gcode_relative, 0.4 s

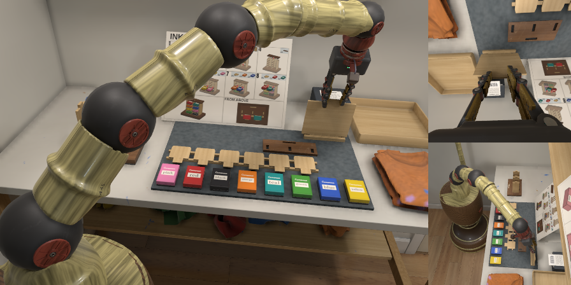R 809 -341 161, 33 11 -94, -34 94 0, 39. Base. Camera -203 -417 662, 74 34 -58, 43 -90 3

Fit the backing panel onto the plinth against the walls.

G91 G1 X0.2 Y0.6 Z13.8 A0.0 B0.0 C0.0 S28.6
